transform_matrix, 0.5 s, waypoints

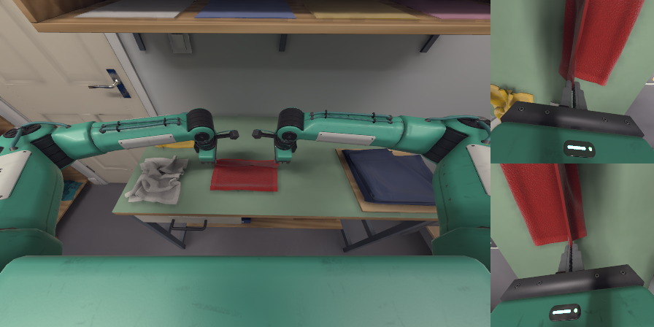R 537 -126 923, 20 0 -98, 98 -1 20, 3. L 537 124 922, 21 0 -98, -98 0 -21, 4. Base. Head 0 52. Camera 131 0 1420, 61 0 -79, 0 -100 0
right matrix: 0.010 0.979 0.205 0.537 1.000 -0.010 0.000 -0.126 0.002 0.205 -0.979 0.923; gripper: 0.003
left matrix: -0.001 -0.978 0.210 0.537 -1.000 0.002 0.001 0.124 -0.001 -0.210 -0.978 0.922; gripper: 0.004
base: 0.000 0.000 0.000
head: 0.000 0.908

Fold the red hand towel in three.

right matrix: 0.011 0.936 0.351 0.491 1.000 -0.012 0.000 -0.124 0.005 0.351 -0.937 0.886; gripper: 0.005
left matrix: -0.002 -0.936 0.353 0.491 -1.000 0.002 0.000 0.125 -0.001 -0.353 -0.936 0.885; gripper: 0.006
